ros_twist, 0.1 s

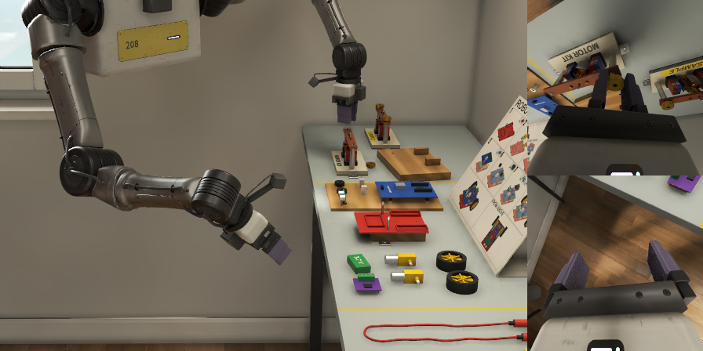R 596 -153 905, 6 66 -74, 99 -15 -5, 94. L 234 557 938, 0 0 -100, -23 97 0, 24. Base. Camera 1554 -1152 1557, -65 68 -35, 72 69 0

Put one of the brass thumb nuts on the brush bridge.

right_twist: {linear: {x: 0.000, y: 0.000, z: 0.000}, angular: {x: 0.00, y: 0.00, z: 0.00}}
right_gripper: {position: 0.094}
left_twist: {linear: {x: 0.013, y: -0.006, z: -0.025}, angular: {x: 0.00, y: 0.00, z: 0.00}}
left_gripper: {position: 0.000}
cmd_vel: {linear: {x: 0.000, y: 0.000}, angular: {z: 0.00}}
